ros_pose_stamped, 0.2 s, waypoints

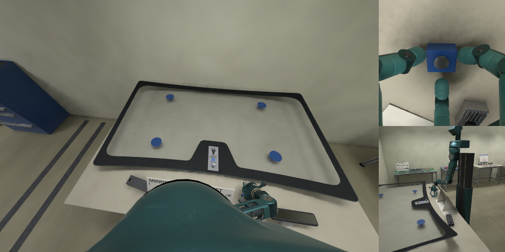R 190 -363 25, 0 0 -100, -99 11 0, 41, tips 0 -30 151, 25 14 151, -25 14 151. Base. Camera 104 -8 901, 60 -7 -79, -12 -99 0
pose: {position: {x: 0.1895, y: -0.3630, z: 0.0247}, orientation: {x: -0.666, y: 0.746, z: 0.000, w: 0.000}}
gripper: {position: 0.0413}
thumb: {thumb_x: 0.0000, thumb_y: -0.0297, thumb_z: 0.1508}
index: {index_x: 0.0249, index_y: 0.0144, index_z: 0.1508}
middle: {middle_x: -0.0247, middle_y: 0.0143, middle_z: 0.1508}
base: {forward: 0.0000, left: 0.0000, turn_left: 0.000}

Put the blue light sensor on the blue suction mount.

pose: {position: {x: 0.1894, y: -0.3633, z: 0.0228}, orientation: {x: -0.666, y: 0.746, z: -0.001, w: 0.000}}
gripper: {position: 0.0520}
thumb: {thumb_x: 0.0000, thumb_y: -0.0346, thumb_z: 0.1521}
index: {index_x: 0.0304, index_y: 0.0175, index_z: 0.1520}
middle: {middle_x: -0.0297, middle_y: 0.0167, middle_z: 0.1524}
